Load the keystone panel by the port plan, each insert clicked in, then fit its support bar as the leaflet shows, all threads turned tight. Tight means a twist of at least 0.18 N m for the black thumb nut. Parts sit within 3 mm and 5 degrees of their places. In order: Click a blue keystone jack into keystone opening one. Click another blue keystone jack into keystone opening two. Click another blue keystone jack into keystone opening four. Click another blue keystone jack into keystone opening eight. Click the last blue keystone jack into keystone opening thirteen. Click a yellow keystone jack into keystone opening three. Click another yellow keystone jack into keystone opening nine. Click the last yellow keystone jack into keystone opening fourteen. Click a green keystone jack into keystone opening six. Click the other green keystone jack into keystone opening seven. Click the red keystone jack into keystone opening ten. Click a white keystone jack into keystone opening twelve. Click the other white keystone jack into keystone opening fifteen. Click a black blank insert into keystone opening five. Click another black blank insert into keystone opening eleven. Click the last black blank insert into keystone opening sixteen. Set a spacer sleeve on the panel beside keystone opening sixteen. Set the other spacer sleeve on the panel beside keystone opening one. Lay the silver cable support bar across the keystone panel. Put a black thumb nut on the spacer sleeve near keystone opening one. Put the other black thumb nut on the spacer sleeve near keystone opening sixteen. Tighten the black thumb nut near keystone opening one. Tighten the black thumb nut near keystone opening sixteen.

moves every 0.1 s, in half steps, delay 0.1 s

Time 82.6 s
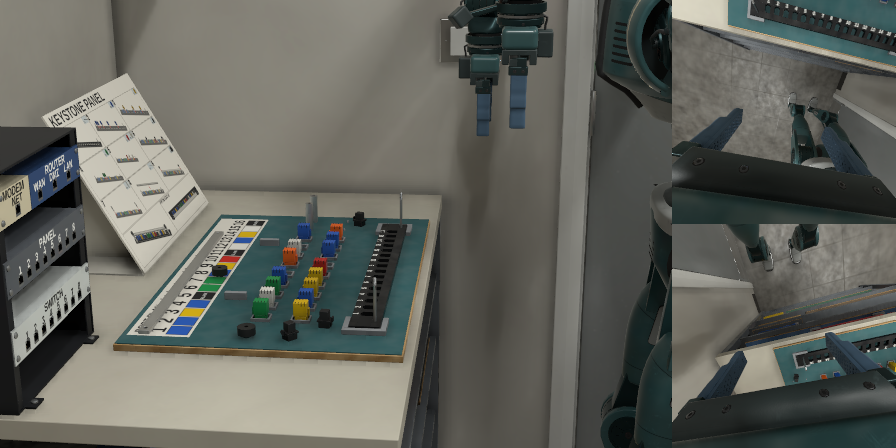C517 R562605715500600500484500401110e592498761 L560583627500600500516500599110e602528564

hold
B500501500
B501503500
B502506500
B502509500
B503512500
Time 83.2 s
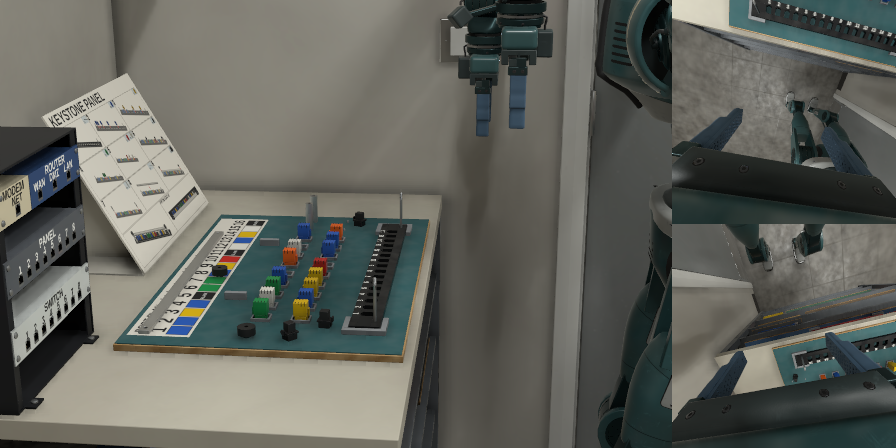C517 R561605714500600500484500401110e591498759 L559583626500600500516500599110e601528562

B504515501
B504518501
B505521501
B506523500
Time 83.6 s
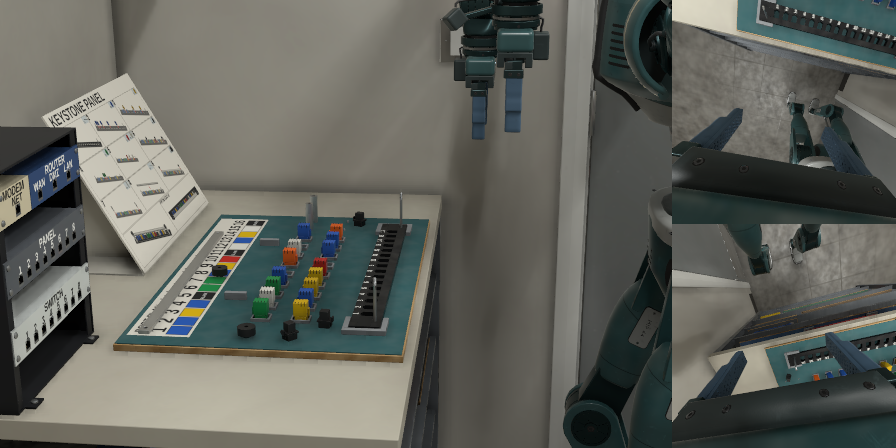C517 R558605707500600500485500401110e588498752 L557583619500600500516500599110e599528555

B507526501
B507528501
B507530501
B508532501
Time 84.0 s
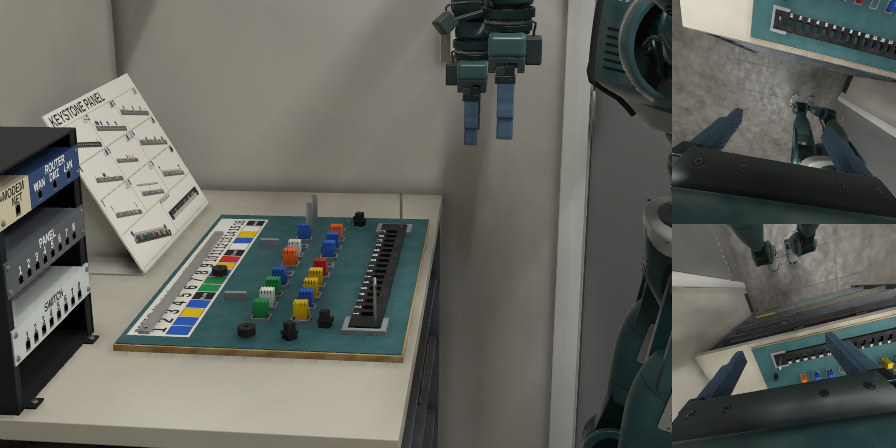C517 R553605696500600500485500401110e583498740 L552583608500600500516500599110e594528544

B508534501
B509535501
B509536501
B509537501
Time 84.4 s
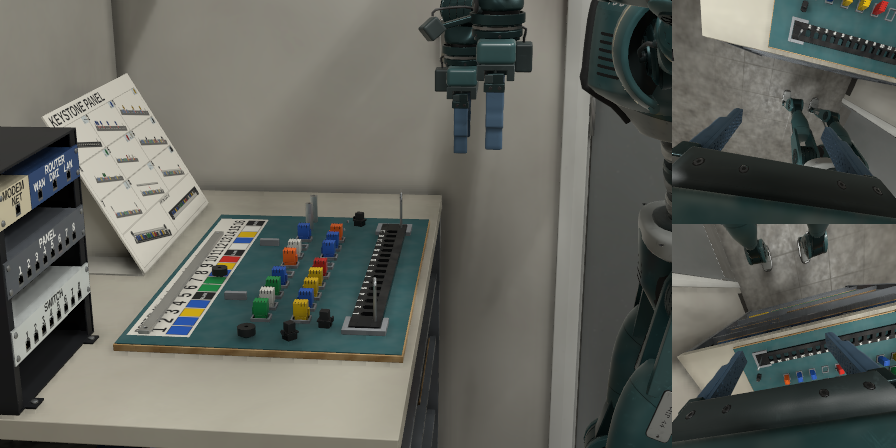C517 R547605682500600500485500401110e576498725 L546583594500600500515500599110e588528529

B509538501
B510539501
B510540501
B510540501
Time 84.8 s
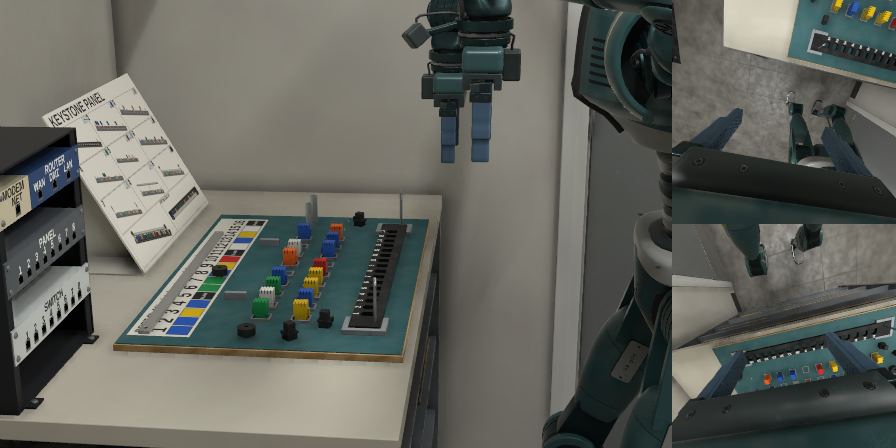C517 R539605663500600500485500401110e569498709 L539583575500600500515500599110e582528513

B510539501
B510539501
B510539501
B509538501
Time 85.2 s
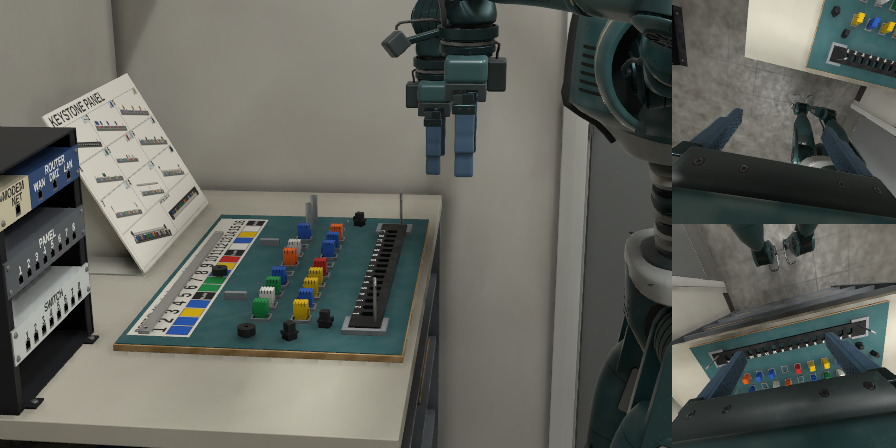C517 R533605649500600500486500401110e562498693 L533583561500600500515500599110e575528496

B509537501
B509536501
B509534501
B508532501
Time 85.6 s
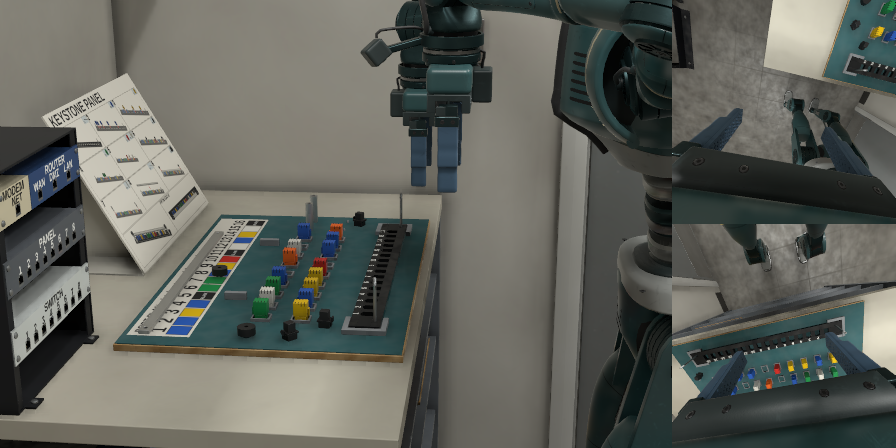C517 R527605633500600500486500401110e556498678 L527583545500600500515500599110e569528481

B507531501
B507529501
B507526501
B506524501
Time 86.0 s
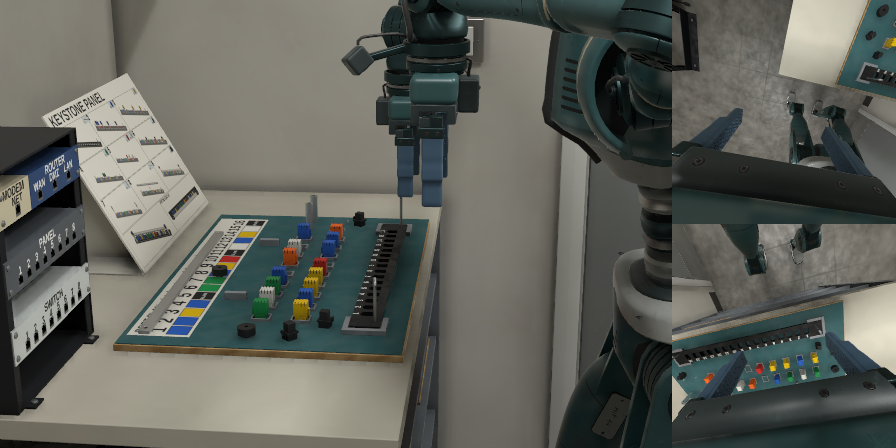C517 R522605620500600500486500401110e551498665 L522583532500600500514500599110e565528469

B505522500
B504519500
B504516501
B504513501
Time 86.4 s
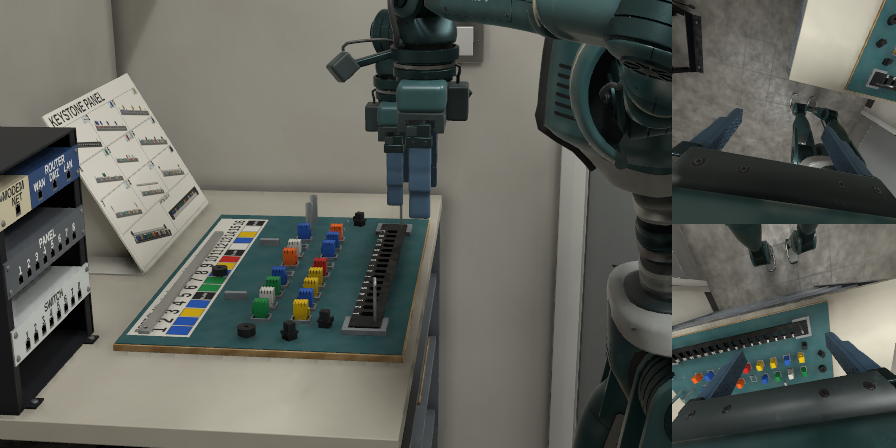C517 R518605612500600500486500401110e547498657 L519583524500600500514500599110e562528461

B503510500
B502507500
B501504500
hold
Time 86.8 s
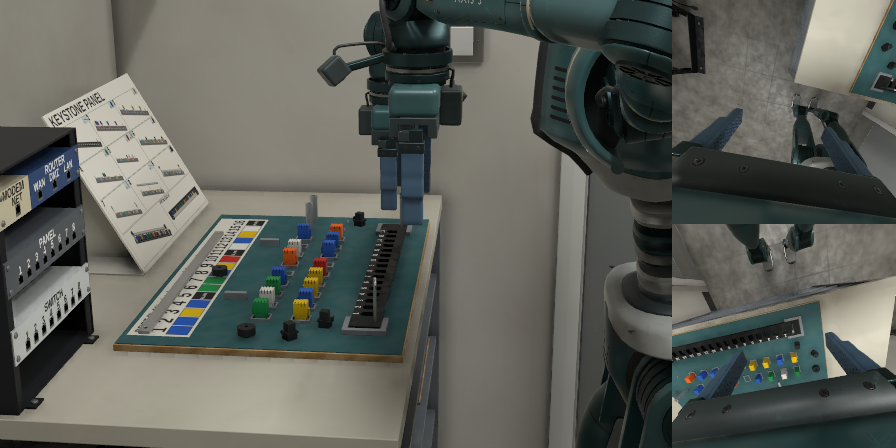C517 R516605608500600500487500401110e546498654 L517583520500600500514500599110e560528458

hold
R492508509500526500460e492512513
R484516516500554500460e482526529
R476522522500578500460e473538542
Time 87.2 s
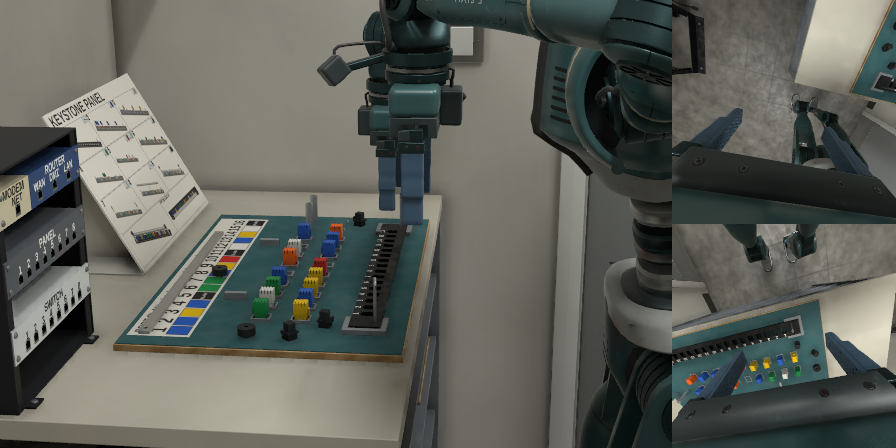C517 R515606609500600500474500404104e544501657 L517583520500600500514500599110e560529458

R471526528500594500460e471546549
R470528531500602500460e473554553
R470528531500602500460e476560556
R470528531500602500463e478568557
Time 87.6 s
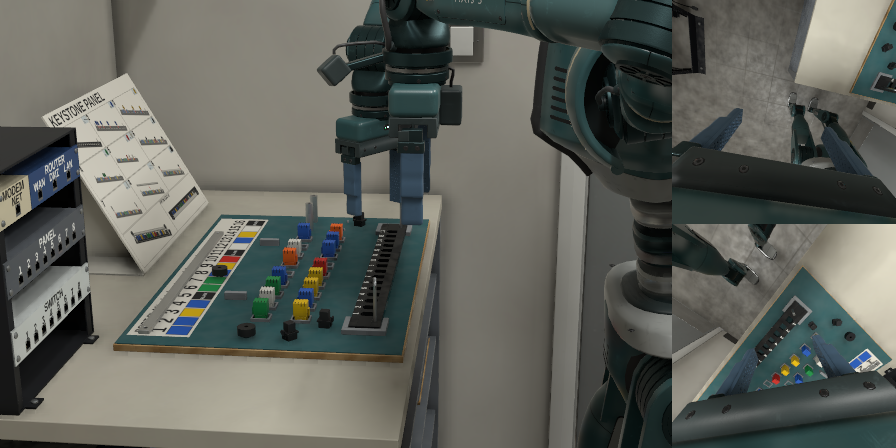C517 R509611615500600500418500443068e538512668 L517583520500600500514500599110e560528458

R469530529500604500500e480574557
R467530529500604500500e485568547
R468528531501602502500e493554536
R470528531503602501500e495542525
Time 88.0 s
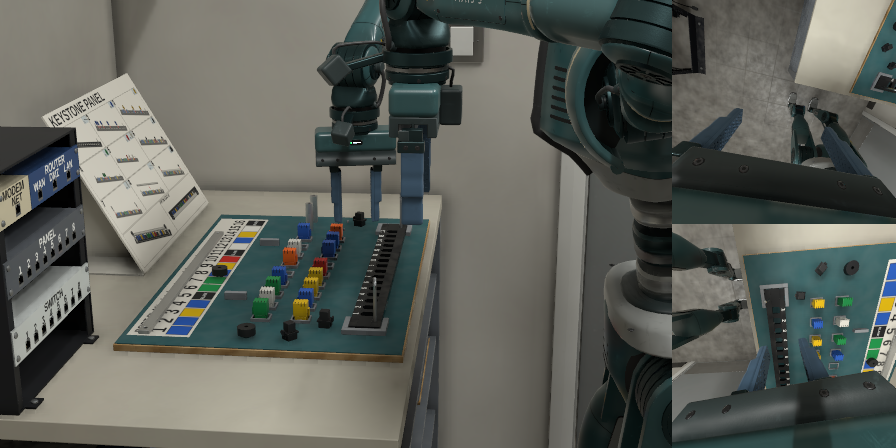C517 R502618621500600500401500517035e535526679 L517583520500600500514500599110e560528458

R469528529502604499500e496538520
R469528529500604500500e495530512
R468528531501604502500e496536514
R468528531501602502500
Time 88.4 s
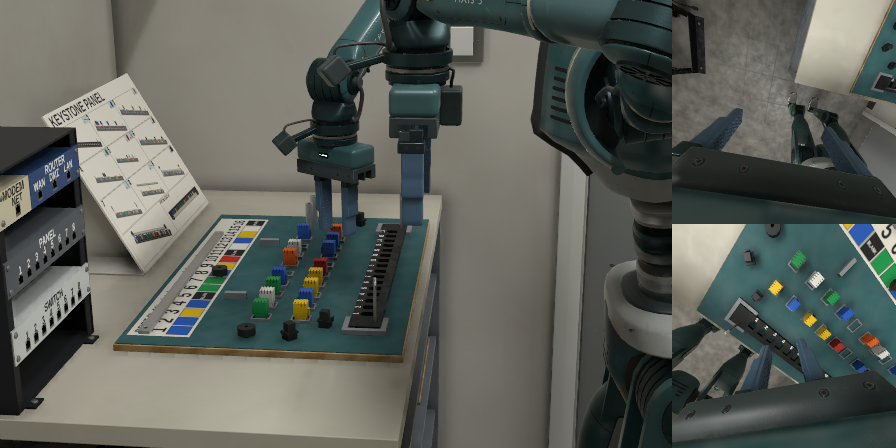C517 R495624628500600500441500581035e534534682 L517583520500600500514500599110e560528458

R469528529500602500500
R469528529500602500500e496532508
R469528529501602502500e496534508
R468528531501604502500e497522503
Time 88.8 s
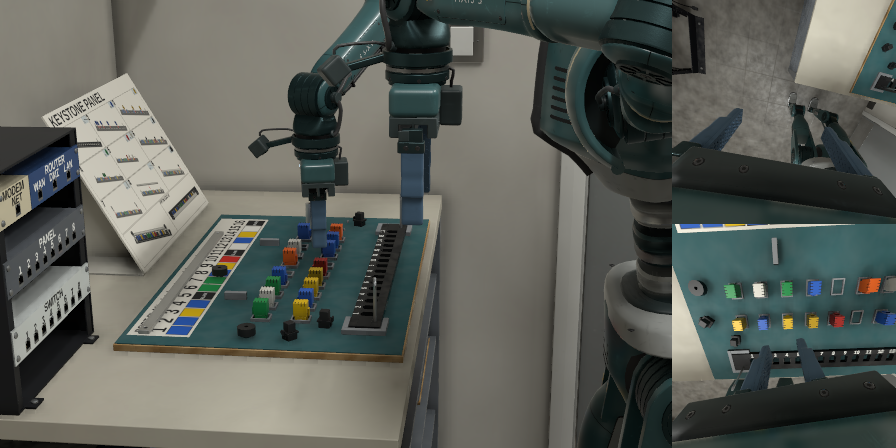C517 R488630634500600500514500599035e533541684 L517583520500600500514500599110e560528458

R467526529500604500500e493524498
R469528529500602500500e494534502
R470528531503602501500
R468528531503604501500
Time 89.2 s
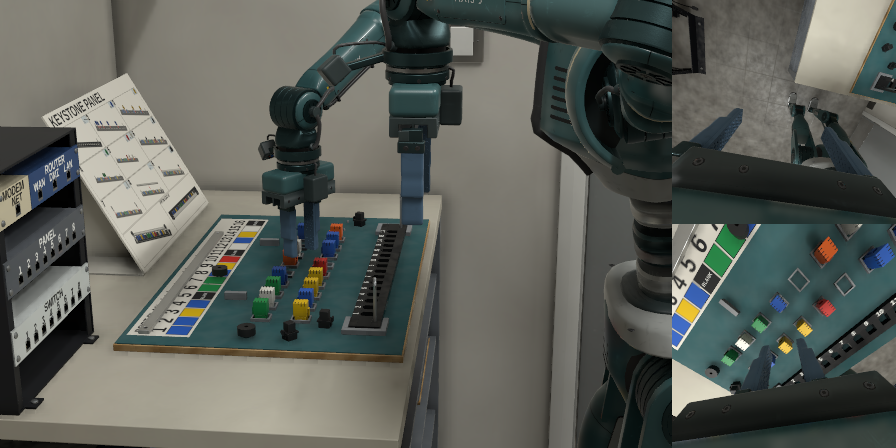C517 R481636641500600500579500561035e532547684 L517583520500600500514500599110e560528458

R467526529500600500500
R474522525500586500500
R481516519501566502500
R488510510501536502500
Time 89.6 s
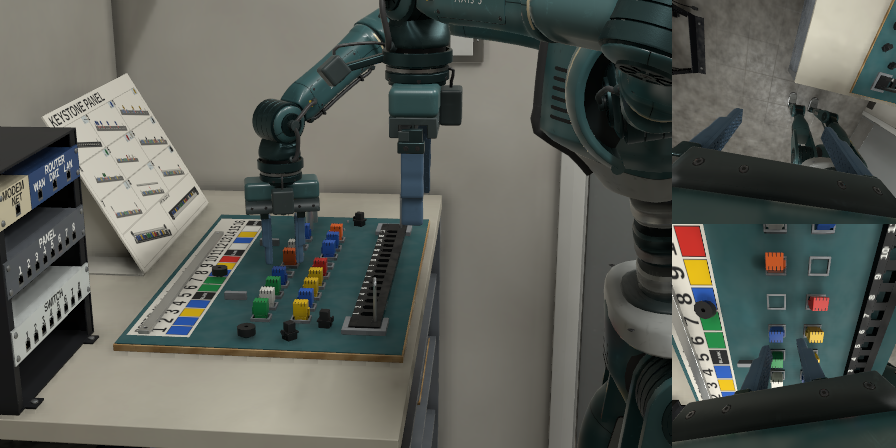C517 R475641647501600500600499497035e531550682 L517583520500600500514500599110e560528458

hold
hold
R500500500500500500500
hold
R499506504
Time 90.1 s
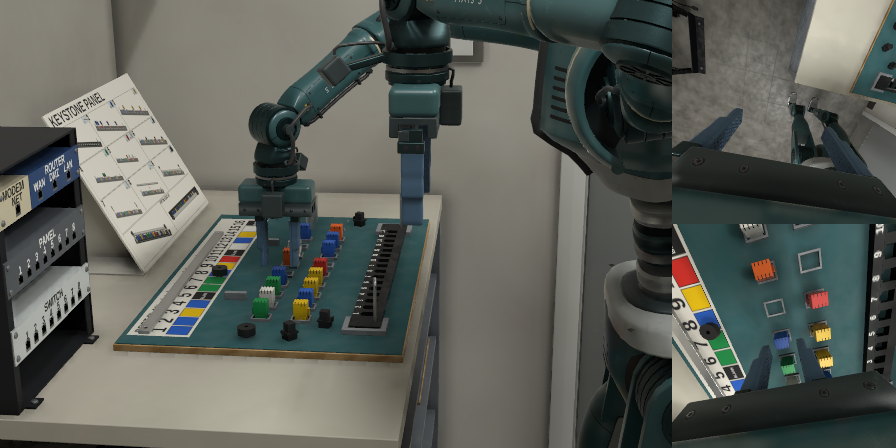C517 R474642648500600500599500486035e530550682 L517583520500600500514500599110e560528458

R500512506501500502500
R500526506e502526506
R501534502e499536504
R500526500e500522500
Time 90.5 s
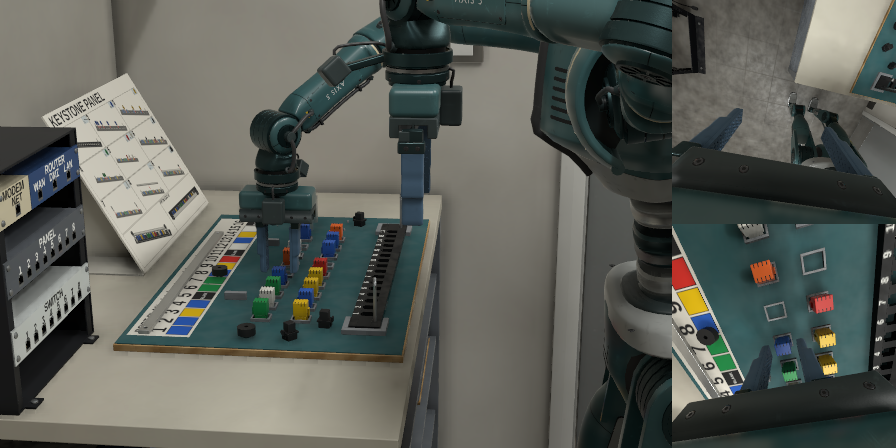C517 R474647649499600501599501486035e531555682 L517583520500600500514500599110e560528458

Re499504498
hold
hold
R500500500500500500465
hold
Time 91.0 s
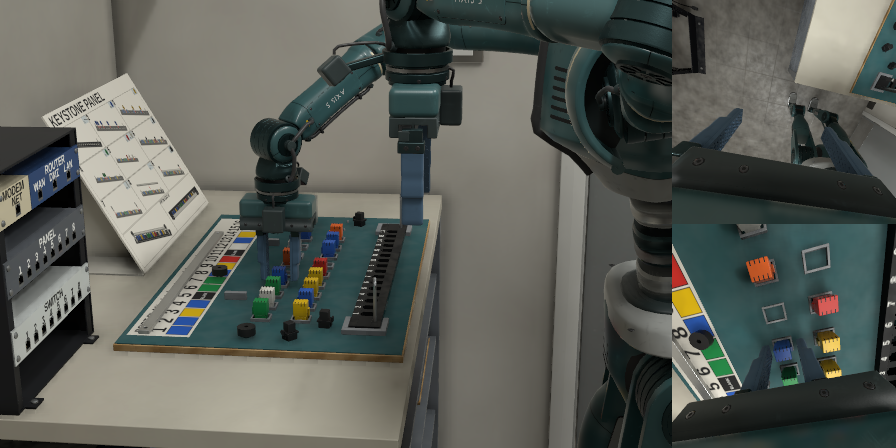C517 R474648649499600501599501486035e530556682 L517583520500600500514500599110e560528458

hold
hold
R500498500
R500484500
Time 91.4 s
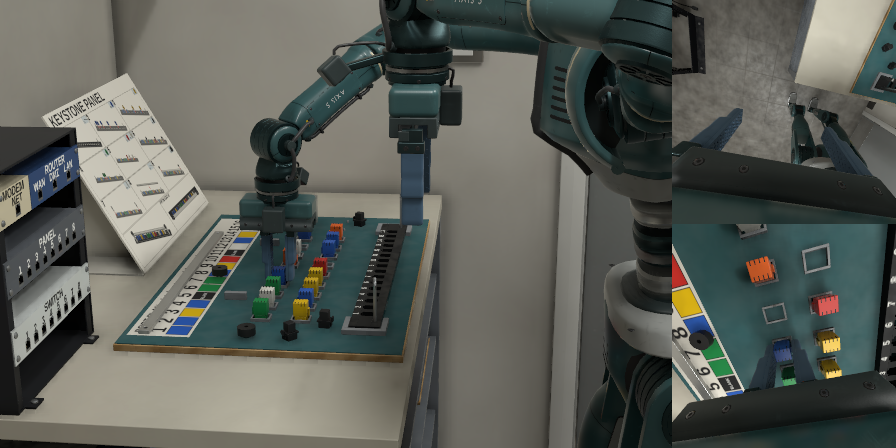C517 R474648649499600501599501486021e530556682 L517583520500600500514500599110e560528458

R502470499500496500500
R511462488500476500500
R520464477500450500500
R530474468499424498500
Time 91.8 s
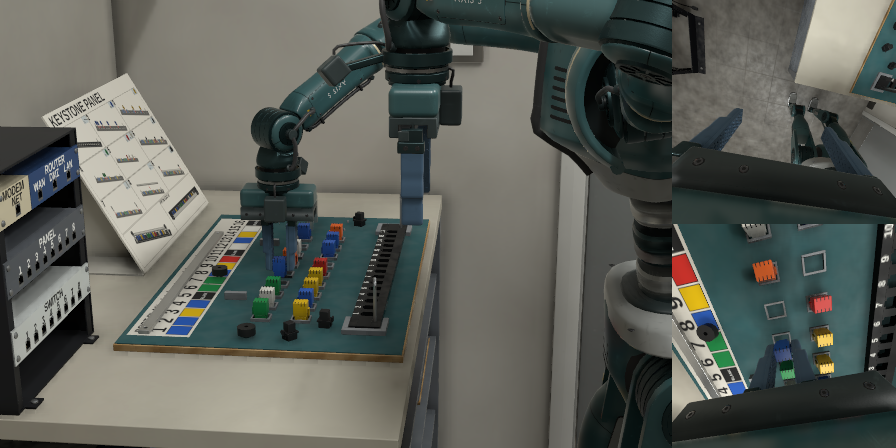C517 R476641646499600501600501505021e532551684 L517583520500600500514500599110e560528458

R533484460499406498500
R537490457500400500500
R537492457500398500500e499486496
R537496459499398498500
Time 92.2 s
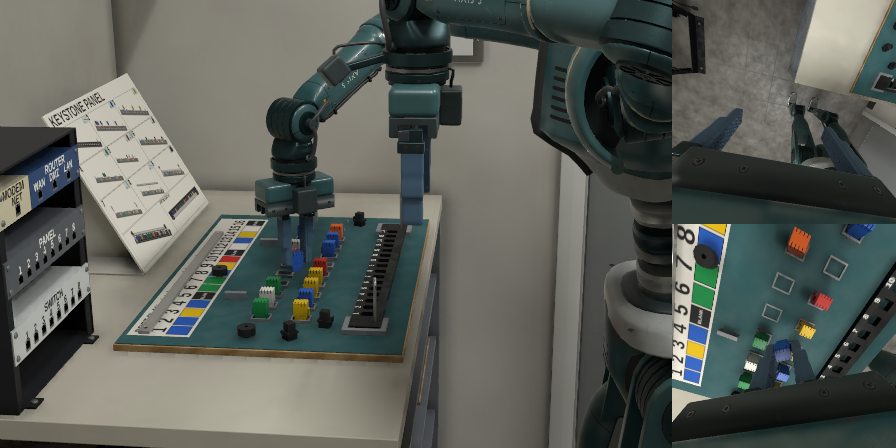C517 R483638639499600500578501563021e532549684 L517583520500600500514500599110e560528458

R537500457499398498500
R537502457500398500500
R537502457500398500500
R537504459500400500500
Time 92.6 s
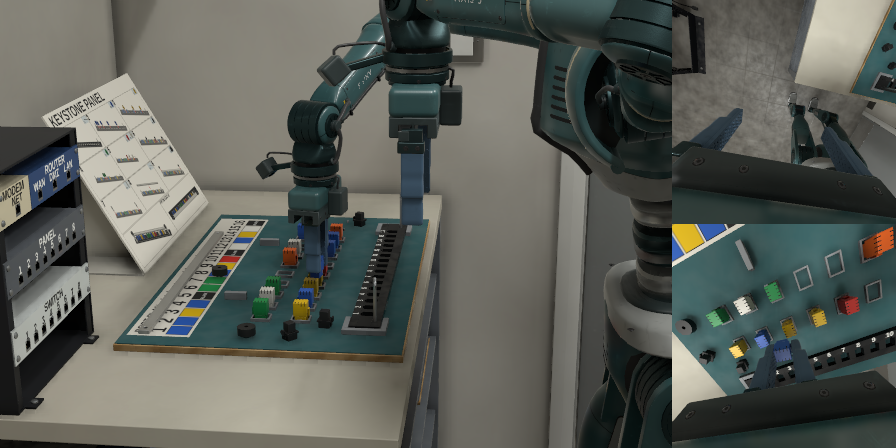C517 R491638629499600500512500599021e531549683 L517583520500600500514500599110e560528458

R537504459500400500500e491496484
R537506457500398500500e486498477
R537508457499398498500e486502477
R537510459499398498500e486506475
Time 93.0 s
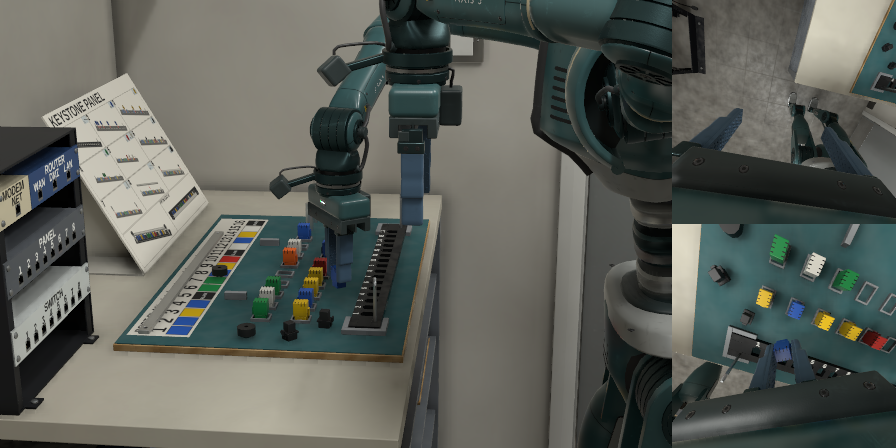C517 R499639620499600500440499580021e529549679 L517583520500600500514500599110e560528458

R534512462500400500500e489504478
R528516468500416500500
R520516477500436500500
R509510489500464500500
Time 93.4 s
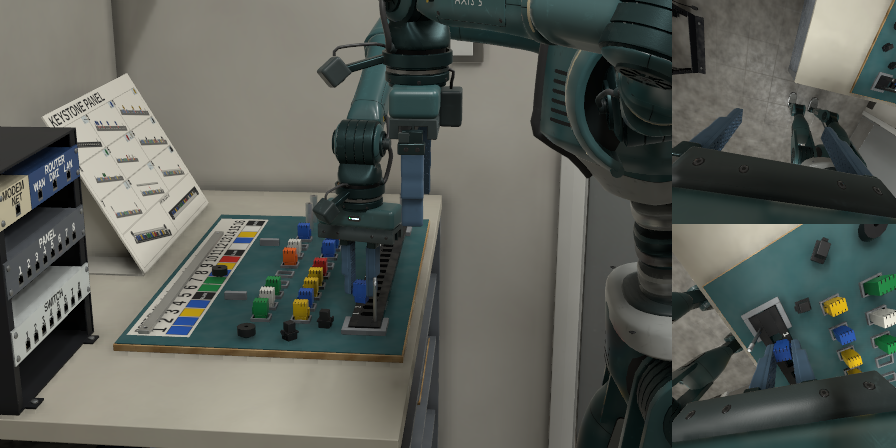C517 R506642612499600500403499525021e526550674 L517583520500600500514500599110e560529458

R503504497500488500500
R500500500500498500500
hold
hold
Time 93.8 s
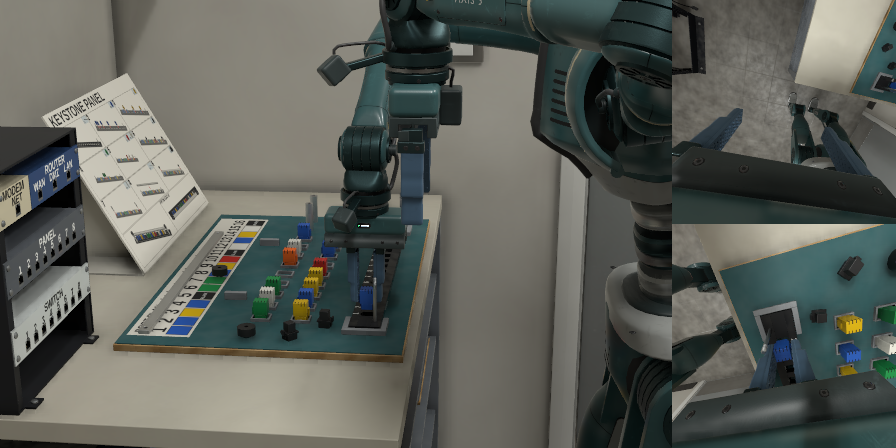C517 R506643611499600500401499514021e526551674 L517583520500600500514500599110e560529458

R499506503497500499500
R499512504
R501518502
R500522500
R500528500
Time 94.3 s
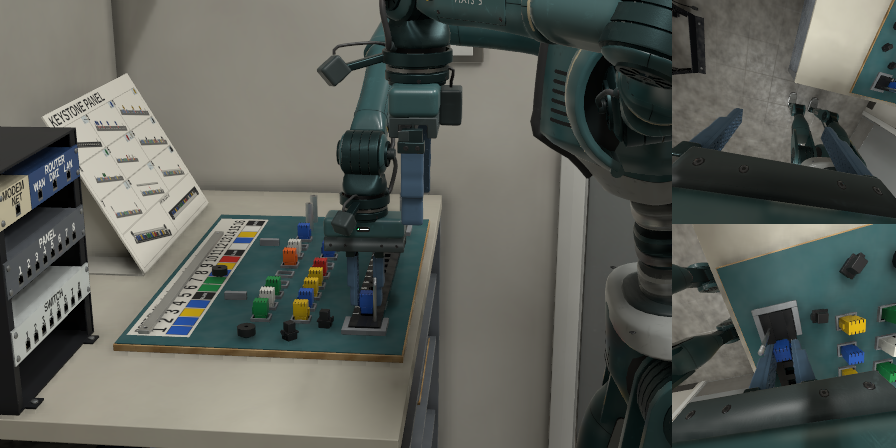C517 R506646612500600499401500514021e526553674 L517583520500600500514500599110e560529458

R500530500
R500526500
R500522500
R500514500
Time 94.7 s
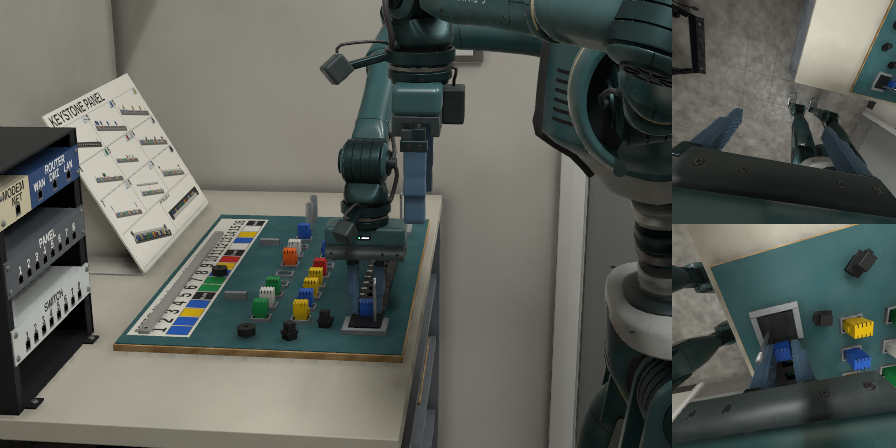C517 R506648612499600499401500514021e526554674 L517583520500600500514500599110e560529458

R500504500
R500502500
hold
hold
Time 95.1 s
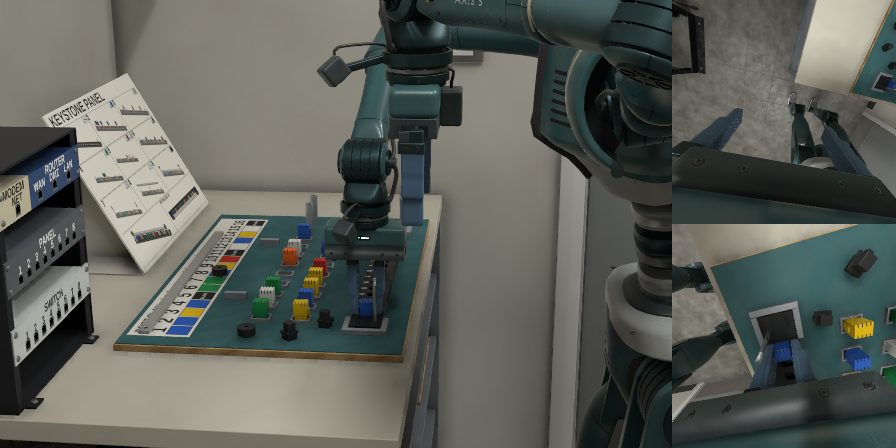C517 R506648612500600499401500514021e526554674 L517583520500600500514500599110e560529458

hold
R500502500500500500514
hold
hold
hold
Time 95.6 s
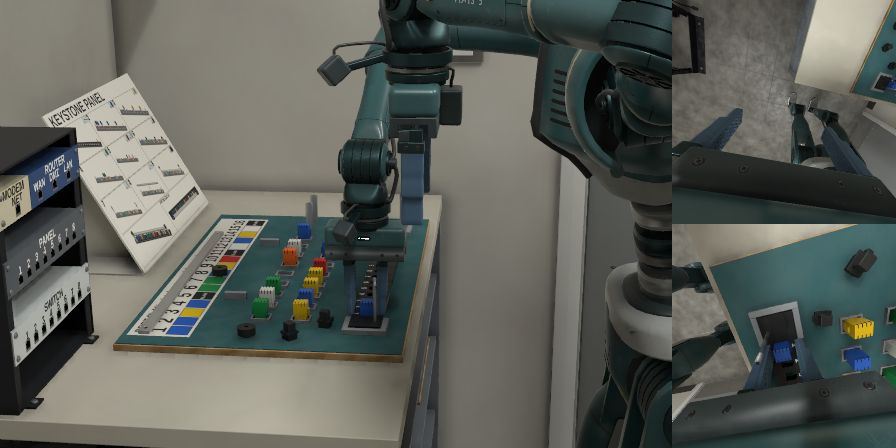C517 R506648612499600499401500514035e526554674 L517583520500600500514500599110e560529458

R500494500
R500462500
R494430502e507456510
R471438515e511458515
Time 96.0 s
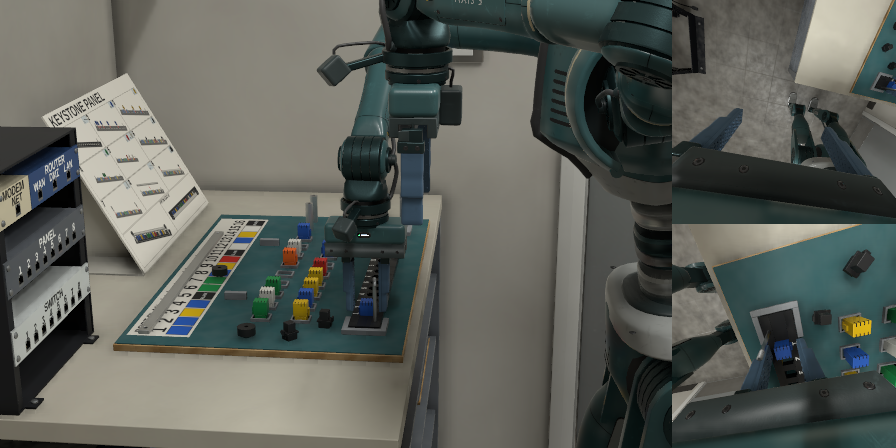C517 R506643612499600499401500514035e527549676 L517583520500600500514500599110e560528458

R445468530
R427506542
R422526544
R432530538502500499500
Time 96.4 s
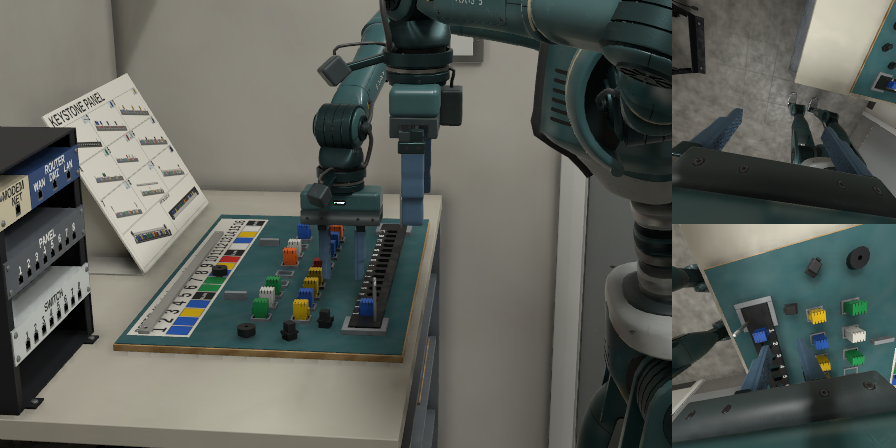C517 R494638619500600499401500514035e528550677 L517583520500600500514500599110e560529458

R446518530
R469508516
hold
hold
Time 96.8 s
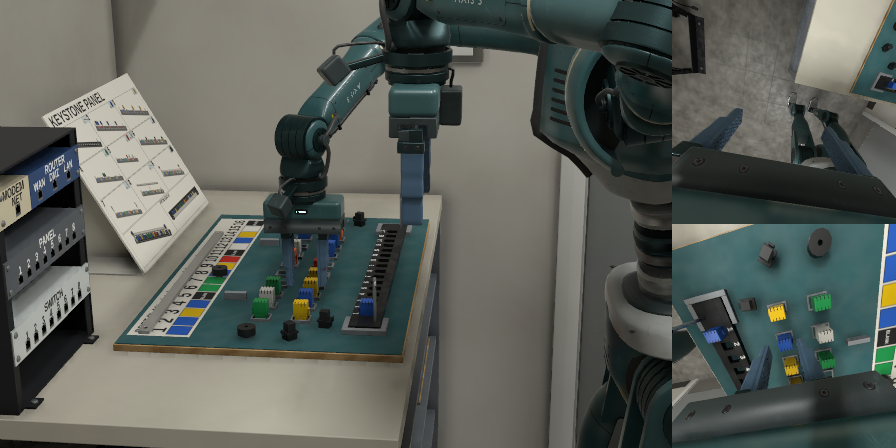C517 R485642624500600500401500514035e527553676 L517583520500600500514500599110e560529458

hold
R499514503
R499528503
R501532502
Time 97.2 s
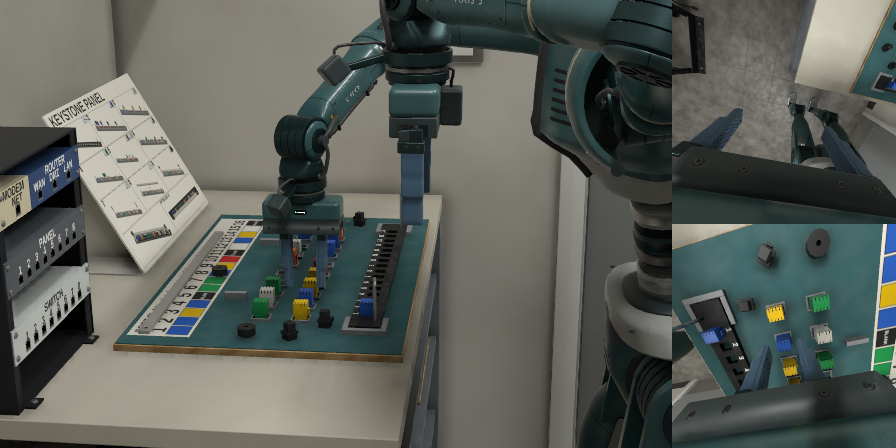C517 R484643624500600500401500514035e527555676 L517583520500600500514500599110e560529458

R500528500
R500516500
hold
hold
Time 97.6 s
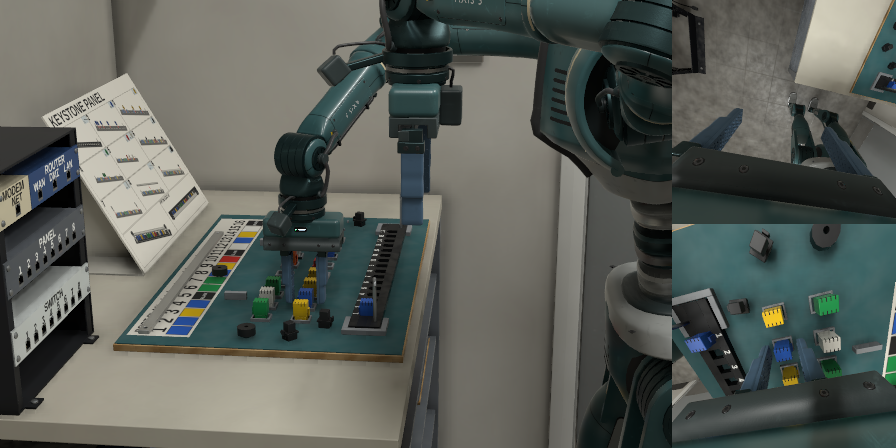C517 R485648624500600500401500514035e527557675 L517583520500600500514500599110e560529458

R500500500500500500465
hold
hold
hold
hold
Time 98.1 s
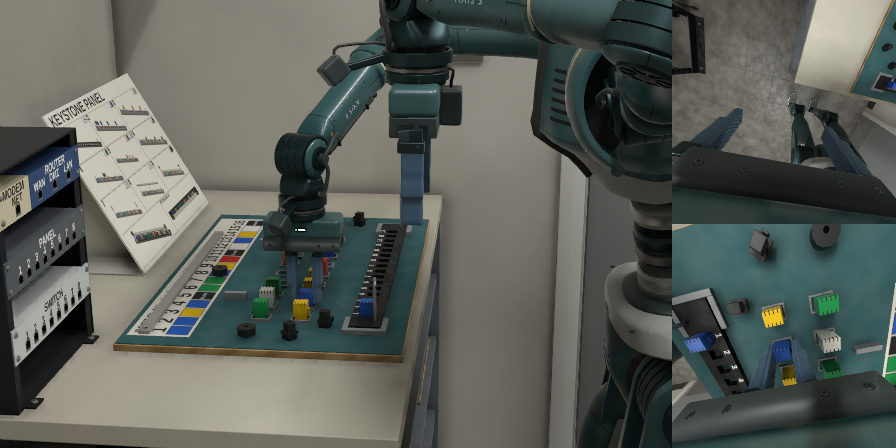C517 R485648624500600500401500514022e527557675 L517583520500600500514500599110e560529458

hold
R500496500
R500484500
R504470499
R527462493
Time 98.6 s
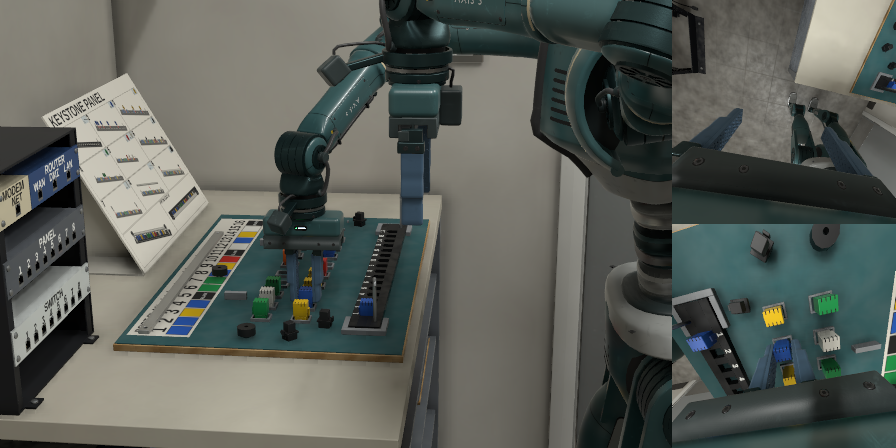C517 R485646624500600500401500514021e527555676 L517583520500600500514500599110e560529458

R556464486e513462521
R576486482e512470519
R583510478
R576518480499500498500
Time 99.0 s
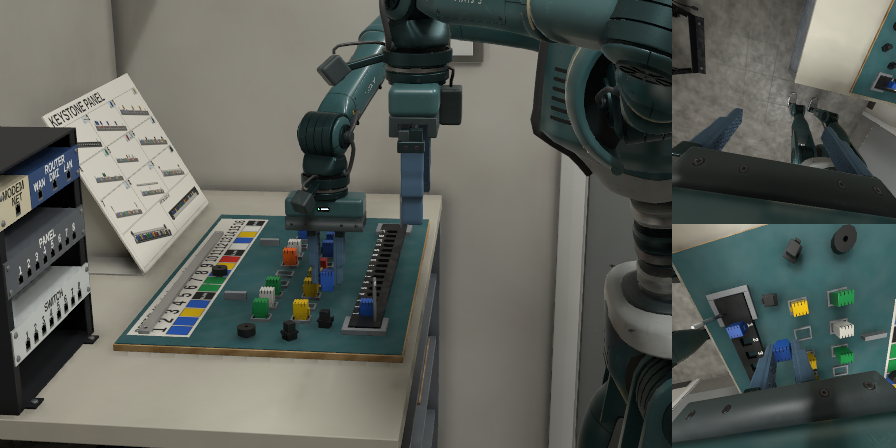C517 R497641621499600500401499514021e529550679 L517583520500600500514500599110e560529458

R558512486
R534506494
hold
hold
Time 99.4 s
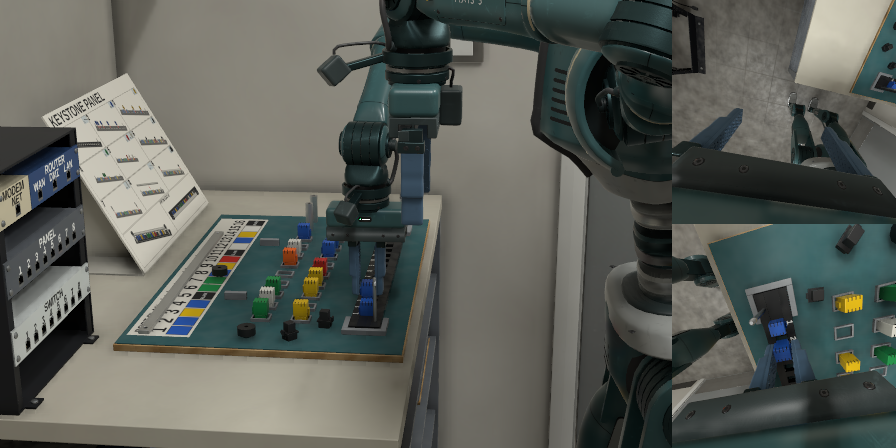C517 R508643619500600499401500514021e530550680 L517583520500600500514500599110e560529458

hold
hold
R499506498
R499514498
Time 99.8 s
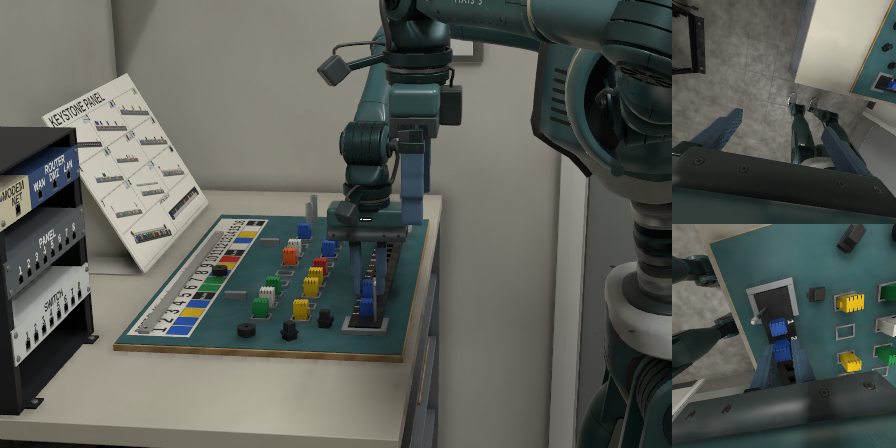C517 R507644619500600499401500514021e529551680 L517583520500600500514500599110e560529458

R500520500
R500522500
R500528500
R500530500
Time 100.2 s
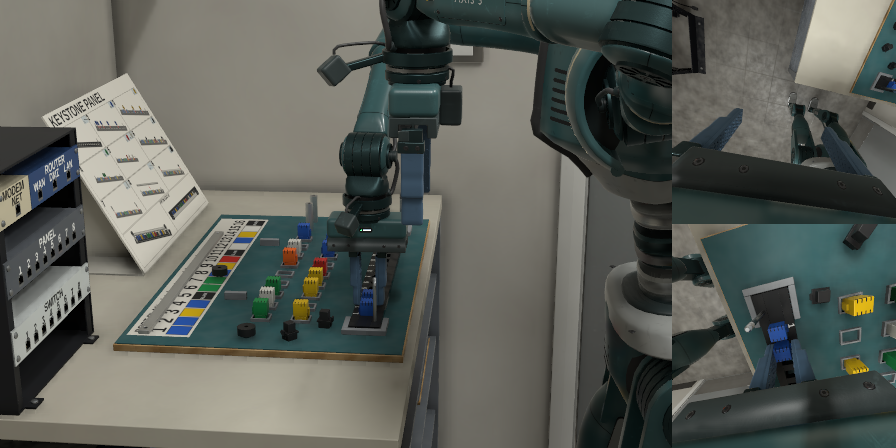C517 R507648619500600500401500514021e529553679 L517583520500600500514500599110e560529458

R500526500
R500524500
R500514500
R500504500
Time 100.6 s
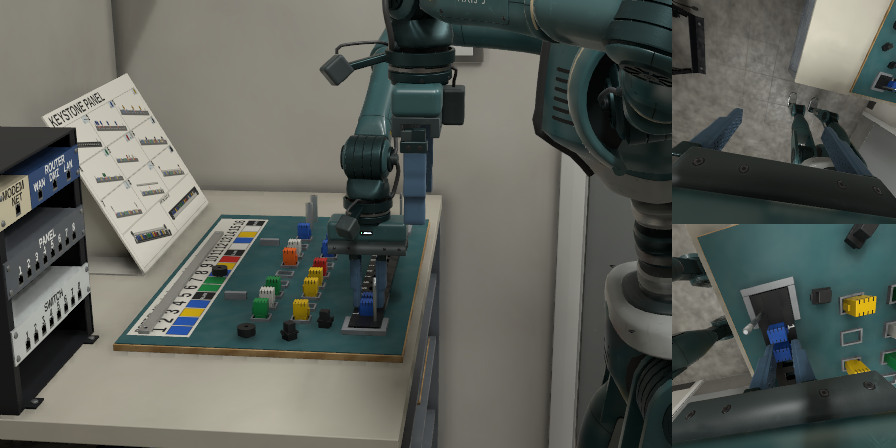C517 R507648619500600500401500514021e529554679 L517583520500600500514500599110e560529458

R500502500
hold
hold
hold
R500502500500500500514
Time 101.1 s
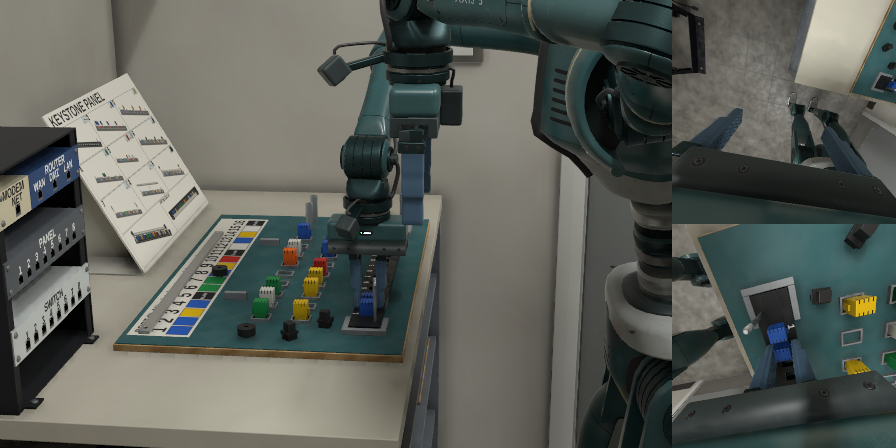C517 R507648619500600500401500514021e529554679 L517583520500600500514500599110e560529458

hold
hold
hold
R500494500
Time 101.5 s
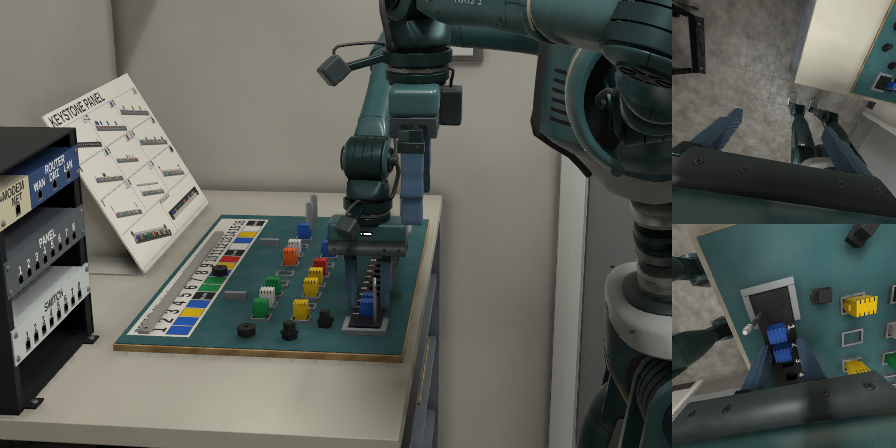C517 R507648619500600500401500514035e529554679 L517583520500600500514500599110e560529458

R500460500e504470505
R496428508
R485432547
R476458589
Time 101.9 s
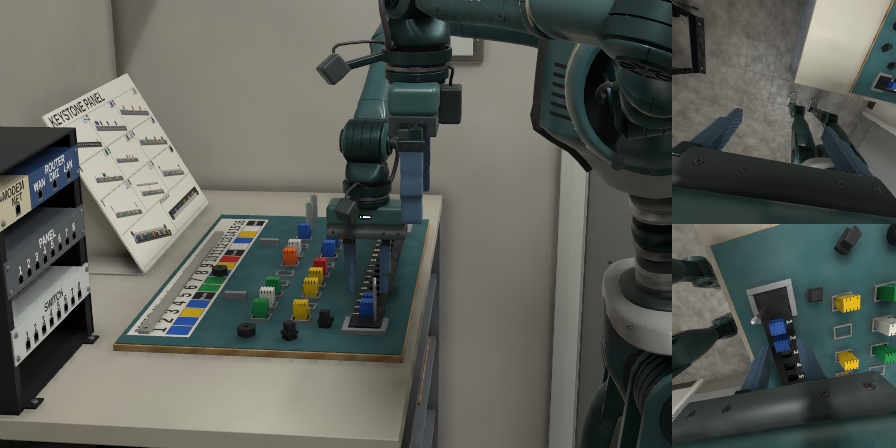C517 R506637622499600500401499514035e532546684 L517583520500600500514500599110e560528458

R467482613
R465502620
R465512622
R465514622500500500500
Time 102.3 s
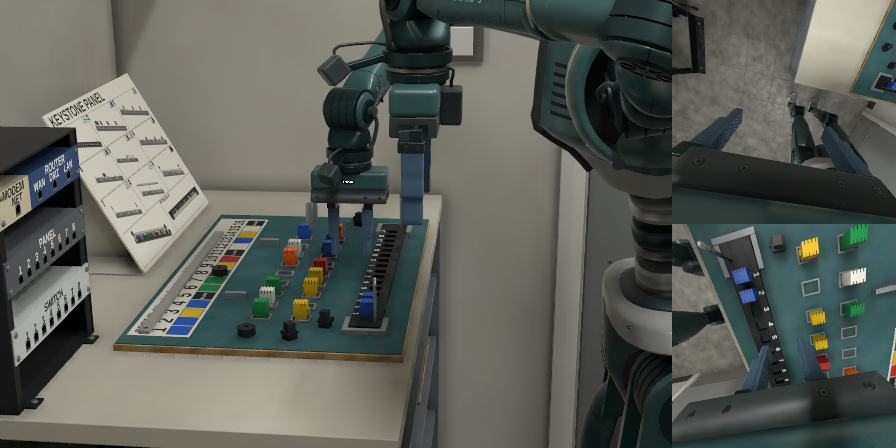C517 R500635645500600500401500514035e544547698 L517583520500600500514500599110e560528458

R464516625
R463516623e531510524
R463516623
R463514623
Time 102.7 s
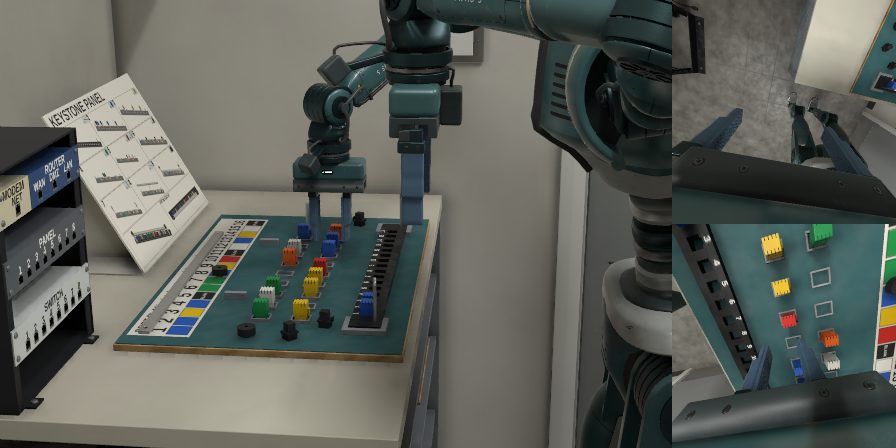C517 R492639672500600499401500514035e551550704 L517583520500600500514500599110e560529458

R463512623
R465512620
R469508602503498501500
R476504577
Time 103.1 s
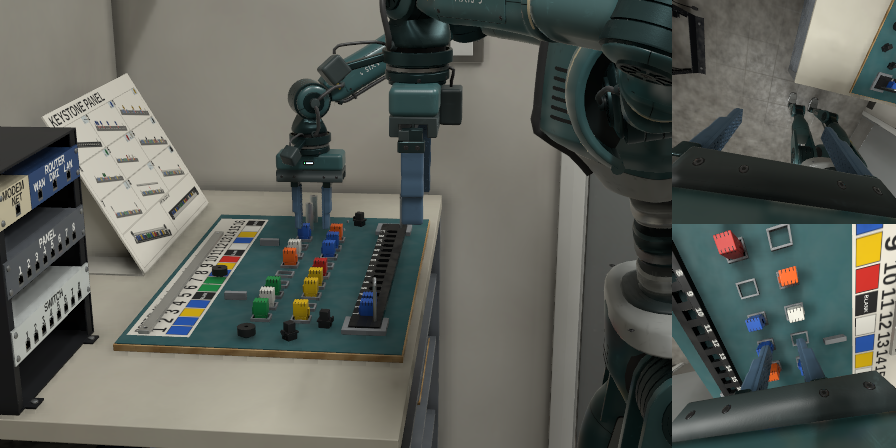C517 R484641698500600499401500514035e552555705 L517583520500600500514500599110e560528458

R486500542
R496500514
hold
hold
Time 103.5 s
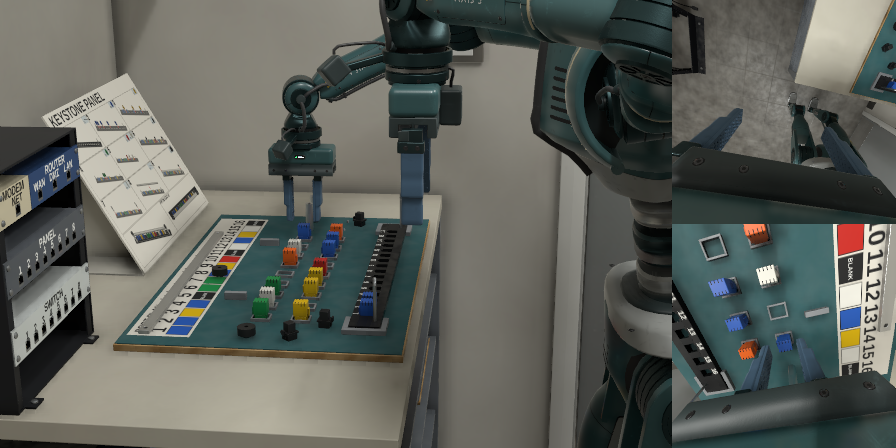C517 R482642706500600500401500513035e551556704 L517583520500600500514500599110e560528458

hold
R501514502
R501526504499502498500
R501532504
